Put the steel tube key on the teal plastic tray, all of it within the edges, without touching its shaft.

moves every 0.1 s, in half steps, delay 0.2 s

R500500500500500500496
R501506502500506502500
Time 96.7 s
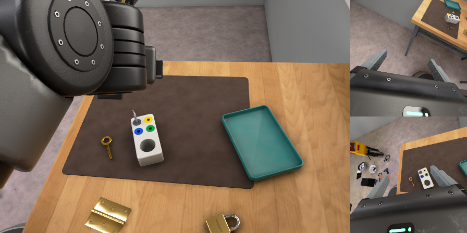C550 R467574340476568570597524509110e454536235 L330592416576564509514498401110e221568411

R502514509498514501493
R503522513495522503500
R503528515495528505493
R504534517495532505500
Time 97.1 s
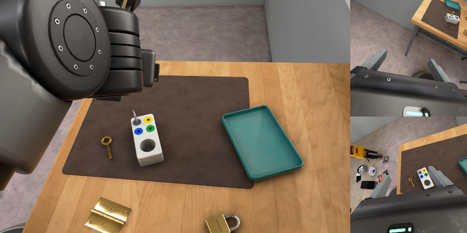C550 R468576341480568570597525503100e454537235 L330592416576564509514498401110e221568411

R504536517493534504494
R504534517493534504500
R504534517495534503493
R504536515495534503500
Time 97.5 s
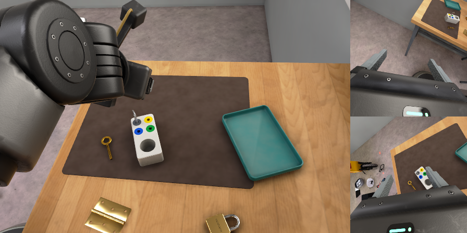C550 R469584345494571570593528478087e455538236 L330592416576565509514498401110e221568411

R503536513493534504494
R503536513493534504500
R503538515493534504493
R501538515495534505500
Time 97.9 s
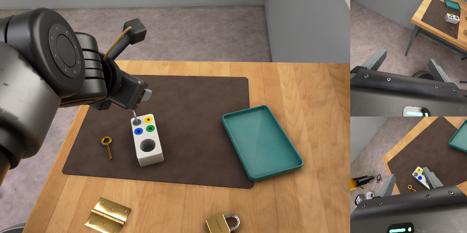C550 R470591348510574566584530454074e458539240 L330592416576564509514498401110e221568411

R499538512493534504493e531510549
R500538510493534504500
R500536510493534504495
R496536507493532504500
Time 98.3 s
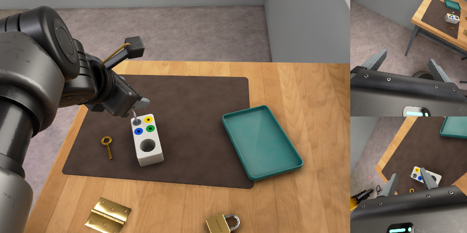C550 R470600351523578558569530433060e463539249 L330592416576564509514498401110e221568411

R494534507495532505495
R495532505495528503500
R495528503495520503500
R496520501498512501500
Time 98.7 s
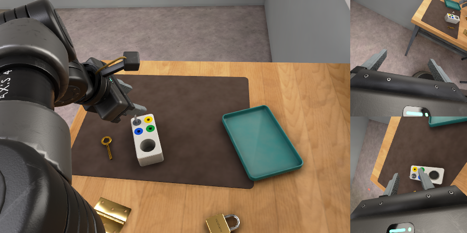C550 R469606352532581549552529419050e470542262 L330592416576565509514498401110e221568411

hold
R499502498
hold
R500500500498500500494
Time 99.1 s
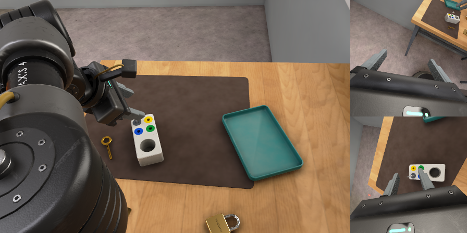C550 R469611353535582545543528414050e472544269 L330592416576565509514498401110e221568411

R498510501
R494528507500498500493
R492540508
R494540509500500500497
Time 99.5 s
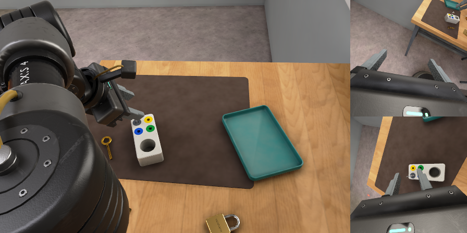C550 R468612353536582544543527414040e473545270 L330592416576564509514498401110e221568411

R496532507
R497524505
R497514503
hold
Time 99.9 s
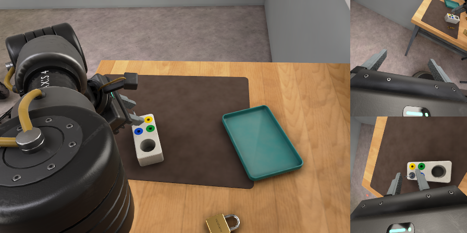C550 R467620355535583544543527414037e473547273 L330592416576565509514498401110e221568411

hold
R498500500500500500483
hold
hold
hold
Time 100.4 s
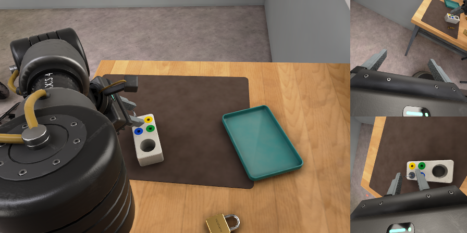C550 R467621355535582544543527414037e474547274 L330592416576564509514498401110e221568411

hold
hold
R500492500
R500486500
R500480500
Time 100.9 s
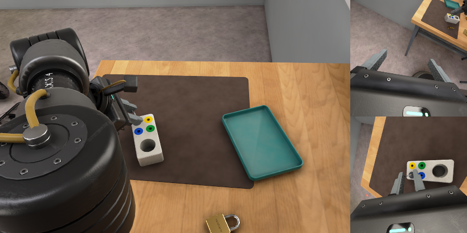C550 R467622355535582544543527414024e474547274 L330592416576564509514498401110e221568411

R500474500
R500468500
R502466499
R515468497
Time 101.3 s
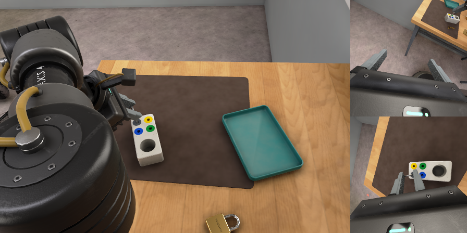C550 R467617355535582544543527414024e474547274 L330592416576564509514498401110e221568411

R532472495499502498500
R557476493496504493500
R580482491494506490500
R597486489495508488500
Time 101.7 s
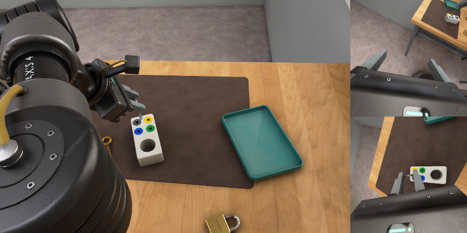C550 R471610354537582543543526414024e473545272 L330592416576564509514498401110e221568411

R606490487493508486500
R613496484493508486500e498504489
R613500484493510486500
R611502486494510484500
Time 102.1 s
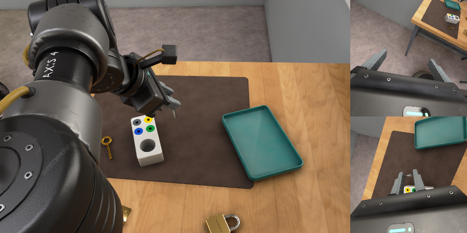C550 R492608352546581537540518410024e472543268 L330592416576564509514498401110e221568411

R609508485494508484500
R609512485493508486500
R609516485493508486500
R602520486493508486500
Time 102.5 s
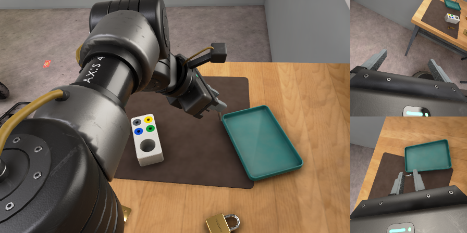C550 R516609349556578529536510407024e472544268 L330592416576564509514498401110e221568411

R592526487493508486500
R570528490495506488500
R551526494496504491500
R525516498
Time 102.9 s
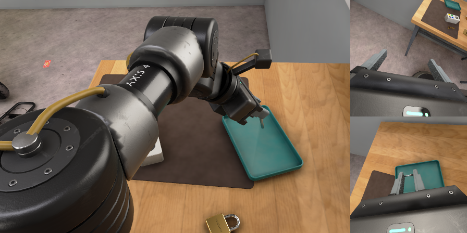C550 R537614346564574522531502405024e473547273 L331592416576565509514498401110e221568411

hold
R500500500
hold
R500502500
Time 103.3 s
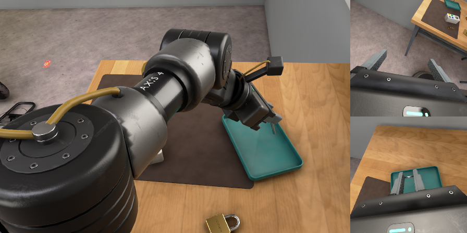C550 R542617346566572520530500405024e474548275 L331592416576565509514498401110e221568411

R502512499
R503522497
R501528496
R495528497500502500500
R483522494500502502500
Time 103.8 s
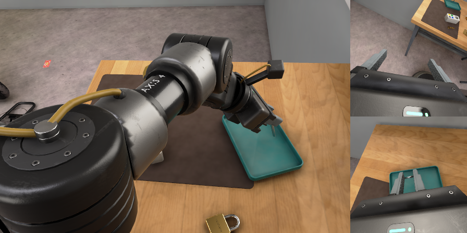C550 R543619345566572520530500405024e474549276 L330592416576564509514498401110e221568411

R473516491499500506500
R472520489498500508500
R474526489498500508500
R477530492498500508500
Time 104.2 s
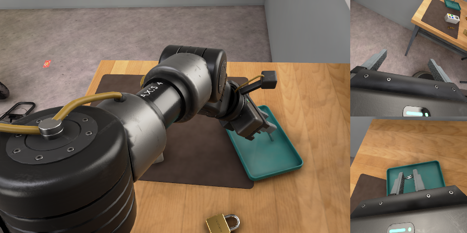C550 R539623344565573520529500404024e474549275 L330592416576564509514498401110e221568411

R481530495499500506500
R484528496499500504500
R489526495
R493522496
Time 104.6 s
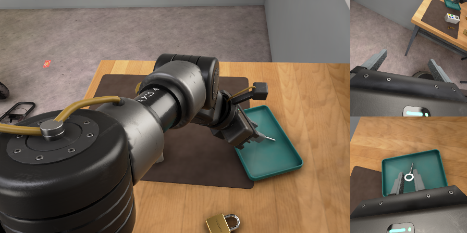C550 R534629342561577519529500404024e474549275 L331592416576565509514498401110e221568411

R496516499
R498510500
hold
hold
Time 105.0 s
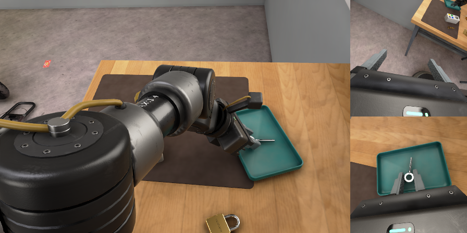C550 R533634342561577519529500404024e474550276 L330592416576564509514498401110e221568411

hold
R500504500500500502512
hold
R500504500
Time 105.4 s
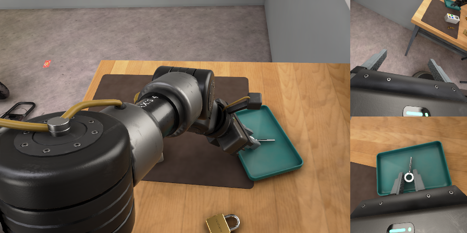C550 R533634342561577519529500404024e474550276 L330592416576564509514498401110e221568411

hold
R496494499500500502505
R492474498
R484450496500500500505
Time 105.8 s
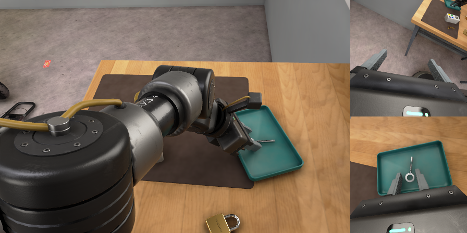C550 R532634342561577519529500404040e474550276 L330592416576564509514498401110e221568411

R475430492
R467420490500500500506
R464416489e491484469
R465424490500500500503
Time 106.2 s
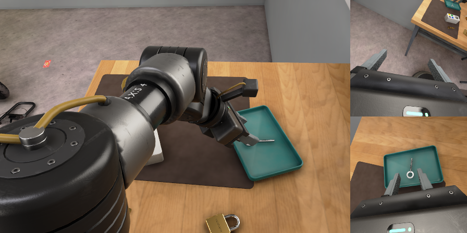C550 R528623341561577519529500404051e473546272 L331592416576564509514498401110e221568411

R470436489
R477458492
hold
R498496500
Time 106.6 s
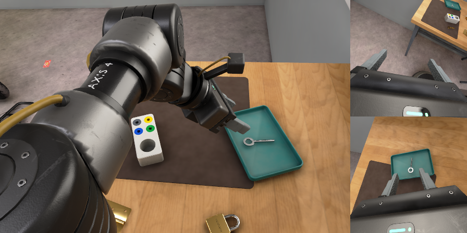C550 R522609338561577519529501404055e471543266 L330592416576564509514498401110e221568411

hold
hold
hold
hold
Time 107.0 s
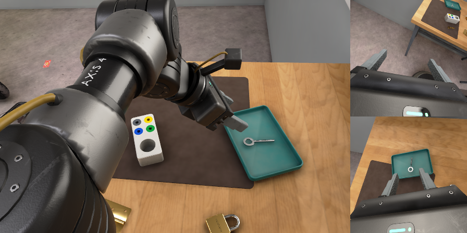C550 R520607338561577519529500404055e471543265 L331592416576565509514498401110e221568411

hold
hold
hold
hold
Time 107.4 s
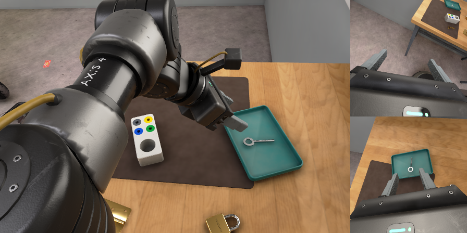C550 R520606338561577519529500404055e471543265 L330592416576564509514498401110e221568411

hold
hold
hold
hold
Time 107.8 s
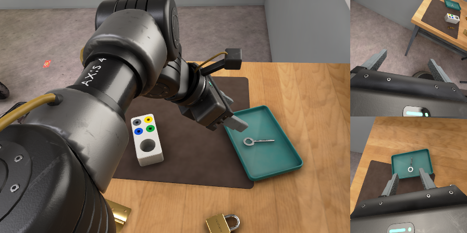C550 R520607338560577519529500404055e471543265 L330592416576565509514498401110e221568411

done
